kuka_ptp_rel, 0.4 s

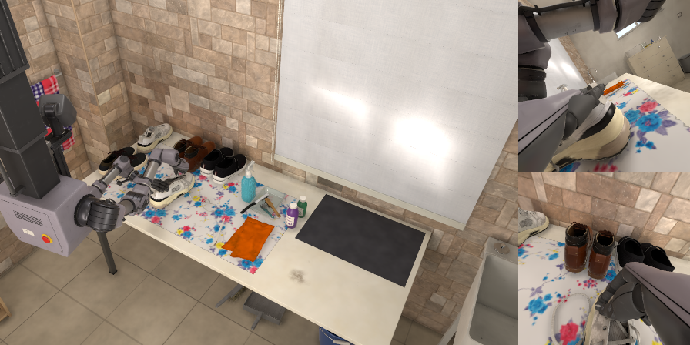R joints 48 -14 55 -9 -71 37, 721 -111 844, -2 36 -93, 92 -35 -15, 0, tips 10 47 123, 20 48 125, 5 45 63, -12 43 56, -28 40 51. L joints 37 -13 61 55 -92 -73, 550 -61 787, -12 -48 -87, -4 87 -48, 33, tips 57 -103 74, 31 -149 90, 5 -153 102, -20 -145 98, -44 -122 86. Torso joints 370. Base. Camera -801 -1125 2333, 73 25 -64, 35 -94 2

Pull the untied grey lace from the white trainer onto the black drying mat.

R: PTP_REL {A1 -0.15, A2 0.03, A3 0.27, A4 0.01, A5 -0.14, A6 -0.08}
R: GRIP(6.6)
R: SET_thumb({thumb_x -4.6, thumb_y -36.2, thumb_z 7.2})
R: SET_index({index_x 2.6, index_y 33.7, index_z 9.5})
R: SET_middle({middle_x 0.0, middle_y 0.1, middle_z 8.5})
R: SET_ring({ring_x -0.2, ring_y -2.5, ring_z 5.5})
R: SET_little({little_x 0.6, little_y -2.5, little_z 5.6})
L: PTP_REL {A1 -0.14, A2 -0.08, A3 0.17, A4 -0.06, A5 -0.02, A6 0.06}
L: GRIP(29.8)
